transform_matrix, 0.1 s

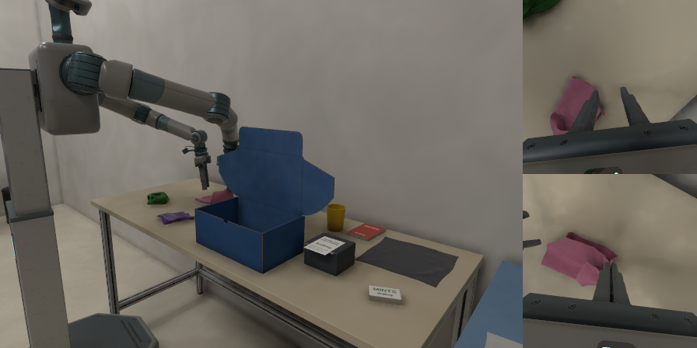R 692 -79 71, -1 6 -100, 41 -91 -6, 3. L 664 109 54, 8 -7 -99, 67 75 0, 46. Base. Camera -204 -1446 528, 61 76 -23, 78 -62 0
right matrix: 0.910 0.414 -0.006 0.692 0.414 -0.908 0.059 -0.079 0.018 -0.056 -0.998 0.071; gripper: 0.003
left matrix: -0.742 0.666 0.076 0.664 0.662 0.746 -0.072 0.109 -0.105 -0.003 -0.994 0.054; gripper: 0.046
base: 0.000 0.000 0.000

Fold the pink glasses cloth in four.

right matrix: 0.910 0.415 -0.006 0.692 0.415 -0.908 0.059 -0.079 0.018 -0.056 -0.998 0.071; gripper: 0.001
left matrix: -0.672 0.735 0.094 0.664 0.726 0.678 -0.118 0.106 -0.150 -0.011 -0.989 0.052; gripper: 0.054
